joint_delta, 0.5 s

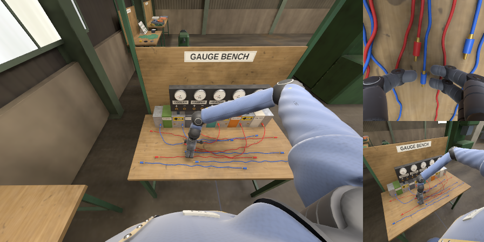R joints 79 37 -116 112 -54 -19 -11, 598 -133 13, 3 12 -99, -98 17 -1, 25, tips 0 -24 159, 15 23 160, -15 22 160. Torso joints 917. Base. Camera 136 -18 882, 67 -9 -74, -14 -99 0

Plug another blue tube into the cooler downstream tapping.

R492498510467491569497492t500504499i500497500m500497500 B500500500
